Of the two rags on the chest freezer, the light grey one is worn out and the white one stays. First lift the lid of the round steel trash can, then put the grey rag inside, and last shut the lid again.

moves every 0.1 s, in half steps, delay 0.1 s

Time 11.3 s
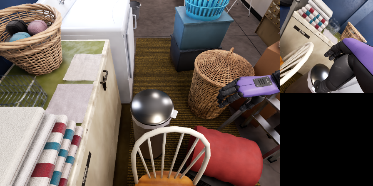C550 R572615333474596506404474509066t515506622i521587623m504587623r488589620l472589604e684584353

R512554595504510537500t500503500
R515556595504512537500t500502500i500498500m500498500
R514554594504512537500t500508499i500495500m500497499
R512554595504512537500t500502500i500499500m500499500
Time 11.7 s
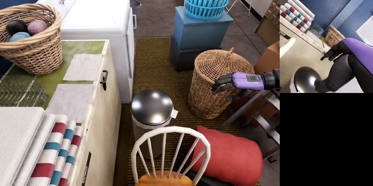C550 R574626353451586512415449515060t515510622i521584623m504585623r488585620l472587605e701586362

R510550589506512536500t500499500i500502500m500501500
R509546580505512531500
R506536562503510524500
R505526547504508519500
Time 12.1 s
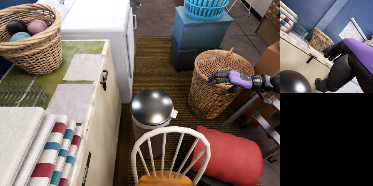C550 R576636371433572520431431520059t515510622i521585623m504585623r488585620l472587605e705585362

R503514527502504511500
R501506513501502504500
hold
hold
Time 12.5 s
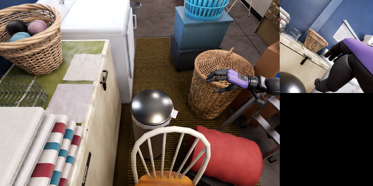C550 R577639376429567523437426521060t515510622i521585623m504585623r488585620l472587605e703585361

hold
B505500500
B518500500
B535500500
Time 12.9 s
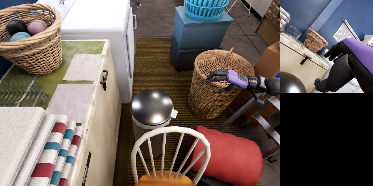C550 R576639376429567523436426521060t515510622i521585623m504585623r488585620l472587605e702585361

B546500501
B549500501
B542500501
B528500500
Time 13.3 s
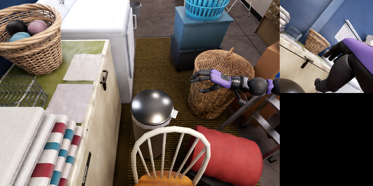C550 R556639376429567523436426520060t515510622i521585623m504585623r488585620l472587605e685585362

hold
hold
hold
hold
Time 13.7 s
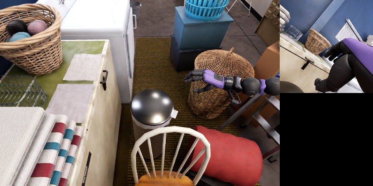C550 R552639376429567523436426520060t515510622i521585623m504585623r488585620l472587605e677585362

hold
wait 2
R500506500e500506500
R500516500e500516500
R500526500e500526500
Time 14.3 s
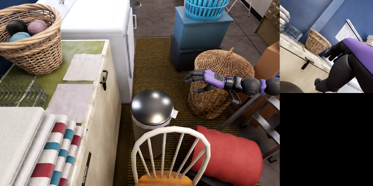C550 R552639376429567523436426520060t515510622i521585623m504585623r488585620l472587605e678586362

R500532500e500534500
R500540500e500540500
R500548500e497544500
R500554500e494544500
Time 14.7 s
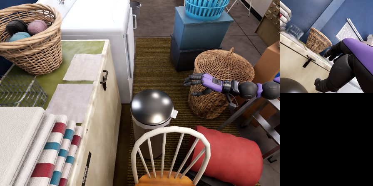C550 R552646376429567523436426520060t515510622i521585623m504585623r488585620l472587605e678593362

R500550500e494542500
R500542500e500540500
R500540500e503540500
R500542500e500542500
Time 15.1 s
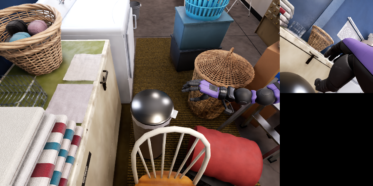C550 R552657376429567523436426520060t515510622i521585623m504585623r488585620l472587605e677602361

R500544500e500542500
R500540500e503542500
R500542500e503542500
R500540500e503542500
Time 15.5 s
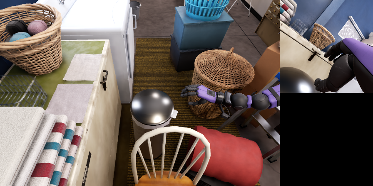C550 R552666376429567523436426520060t515510622i521585623m504585623r488585620l472587605e677611361

R500542500e500542500
R500542500e500542500
R500544500e500542500
R500540500e503542500
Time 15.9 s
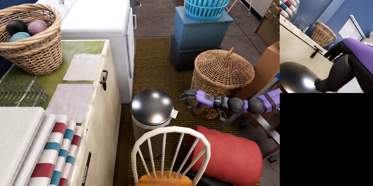C550 R552675376429567523436426520060t515510622i521585623m504585623r488585620l472587605e677620361

R500540500e503542500
R500542500e500542500
R500542500e500542500
R500542500e500542500
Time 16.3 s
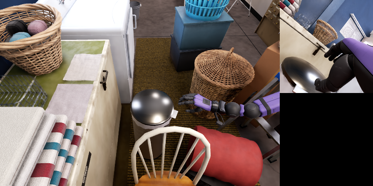C550 R552684376429567523436426520060t515510622i521585623m504585623r488585620l472587605e677629361

R500542500e501542501
R500542500e500542500
R500542500e500542500
R500542500e500542500
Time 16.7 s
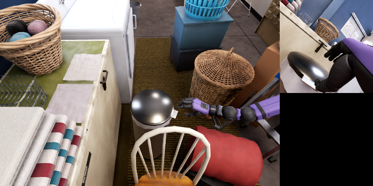C550 R552693376429567523436426520060t515510622i521585623m504585623r488585620l472587605e677638361

R500540500e503542500
R500532500e506542500
R500524500e508536500
R500516500e504522502
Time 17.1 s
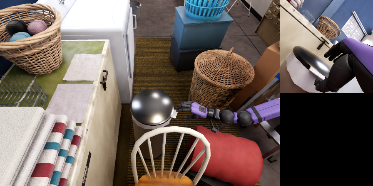C550 R552701376429567523436426520060t515510622i521585623m504585623r488585620l472587605e677647362

hold
hold
hold
hold
R486512505
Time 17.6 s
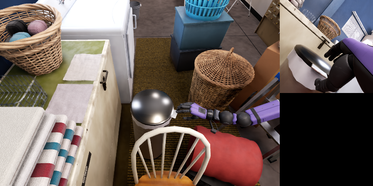C550 R552703376429567523436426520060t515510622i521585623m504585623r488585620l472587605e678650362

R469524510
R456528514
R456524517
R458516517
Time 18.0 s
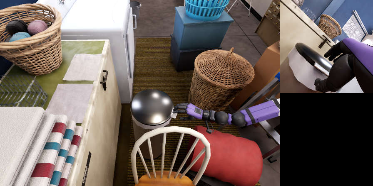C550 R546707378429567523436426520060t515510622i521585623m504585623r488585620l472587605e670650361

R461504517
R471490513
R481478509
R493470504500500497500
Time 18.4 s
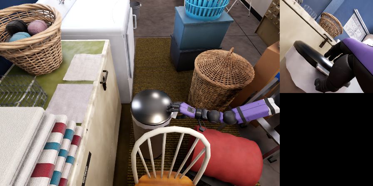C550 R538708382429567523437425520060t515510622i521585623m504585623r488585620l472587605e661649361

R497462503
R496452501499500496500
R491440503497498494500
R486420505497498491500t499501500
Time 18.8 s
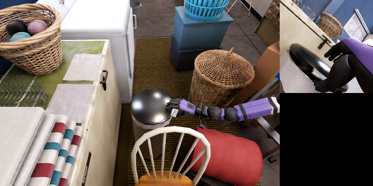C550 R537700382431568522435427521061t515509622i521585623m504585623r488585620l472587605e665649361

R480404508498498489500
R470396512496498487500t500502500
R463396516495498486500
R454396521495498486500
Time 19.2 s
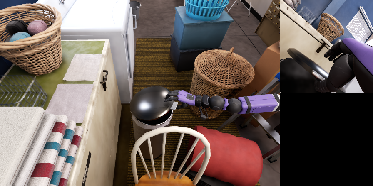C550 R533682384436574520429433521061t515509622i521585623m504585623r488585620l472587605e668650361

R447400522496500487500
R440406526496500487500t500503499
R432412530496500487500
R425418534498500486500
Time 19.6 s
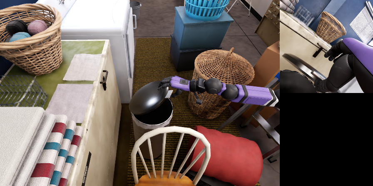C550 R523661388444581517422441523061t515509622i521585623m504585623r488585620l472587605e655648363

R421426536498500486500
R417434537495500486500
R414440540495500486500
R408448539496500487500
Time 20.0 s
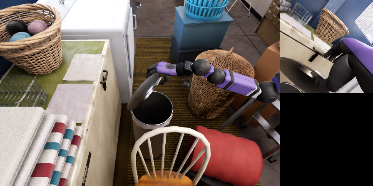C550 R507645396452587514417450525059t515511622i521585623m504585623r488585620l472587605e632640368

R411456539498500489500
R421468536498500489500t499501500
R434480529497500491500
R444488525497500494500
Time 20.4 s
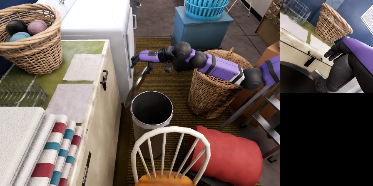C550 R489636404460591512413459525059t515511621i521585623m504585623r488585620l472587605e611624375

R450492522497500494500t500500501
R455492520499500496500t500499500
R464492517499500496500t501499500
R481498509
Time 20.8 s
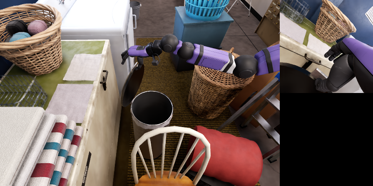C550 R478634409465593510411463526059t514511622i521585623m504585623r488585620l472587605e601611379

hold
R501502499
hold
R500496500t500496500i500504500m500504500r500504500l500503499
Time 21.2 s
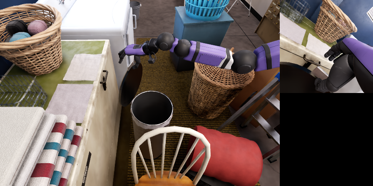C550 R475634411466594510410465526059t515511622i521585623m504585623r488585620l472587605e598608380

R501480499
R504460496
R508442485501500499500t500498500
R511442465500498494500
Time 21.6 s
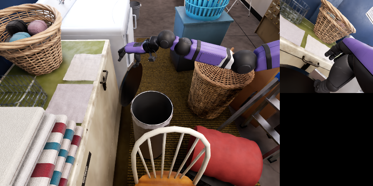C550 R476629410466593510410464526067t515507622i521589623m504588623r488589620l472589604e598607380

R509464431499490490500
R507490405498484489500
R508506391498482486500
R509508390496484484500
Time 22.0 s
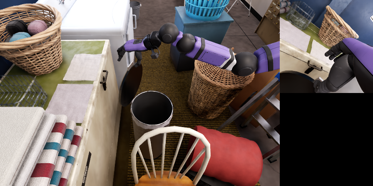C550 R478622397471595507407470521068t515506622i521589623m504589623r488589620l472589604e597607375

R508506400498484486500
R507506414499486487500
R505504435499488490500
R502502452497492494500
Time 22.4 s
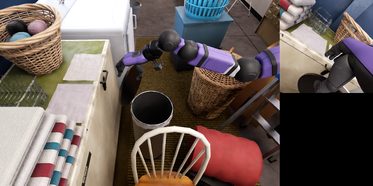C550 R480623376480598503403480510068t515506622i521589623m504589623r488589620l472589604e595607367

R501502477499496496500
hold
R500500500
hold
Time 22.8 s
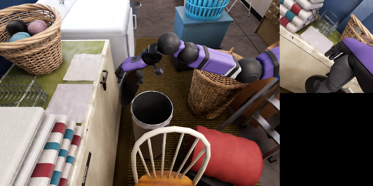C550 R480623369483599502402483507068t515506622i521589623m504589623r488589620l472589604e594605365

hold
B506500500
B517500500
B530500500
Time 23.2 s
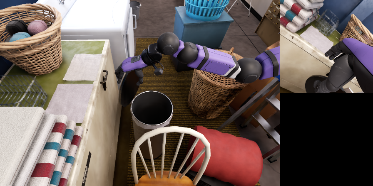C550 R479624369483599502402483507068t515506622i521589623m504589623r488589620l472589604e594606365

B542500501
B552500501
B559500501
B564500501
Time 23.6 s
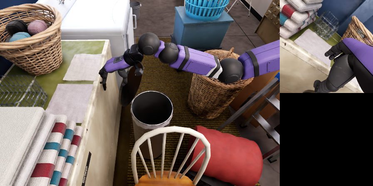C550 R460624369483599502402483506068t515506622i521589623m504589623r488589620l472589604e578606365

B566500501
B566500501
B563500500
B557500500
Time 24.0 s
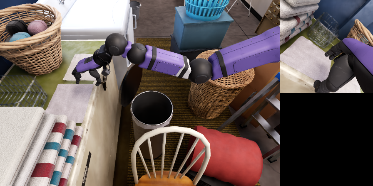C550 R432624369483599502402483506068t515506622i521589623m504589623r488589620l472589604e550606365

B549500501
B539500501
B528500500
B516500500
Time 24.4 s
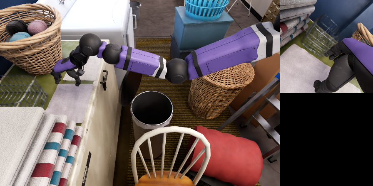C550 R412623369483599502402483506068t515506622i521589623m504589623r488589620l472589604e528605365

hold
hold
hold
hold
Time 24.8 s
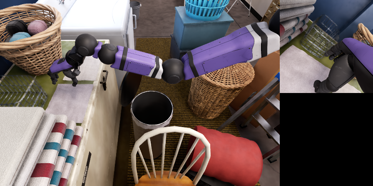C550 R410624369483599502402483506068t515506622i521589623m504589623r488589620l472589604e524605365

hold
hold
R499518501500500497500
R499538501499500493500
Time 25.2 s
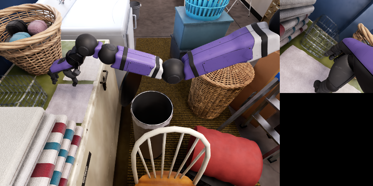C550 R410624369483599502402483506068t515506622i521589623m504589623r488589620l472589604e524606365

R497558503499500487500
R496572504499500484500
R496582504499500484500
R497586506499500484500
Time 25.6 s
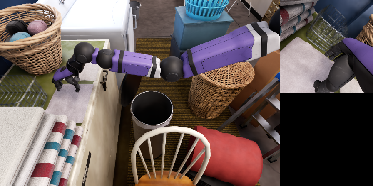C550 R409637369493600501400493506068t515506622i521589623m504589623r488589620l472589604e523603365

R498576504499500487500
R497562503499500493500
R499548501
R499538501
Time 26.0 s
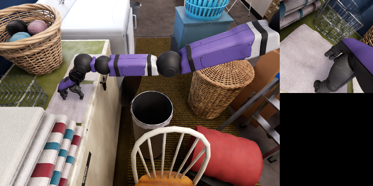C550 R409653370501600500400501506068t515506622i521589623m504589623r488589620l472589604e520598366

R499520501500500500500
R500506500
hold
hold
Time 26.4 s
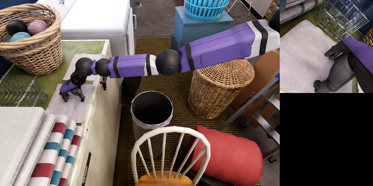C550 R409656370501600500400501506068t515506622i521589623m504589623r488589620l472589604e519596366

hold
R500504500
R500508500
R500510500
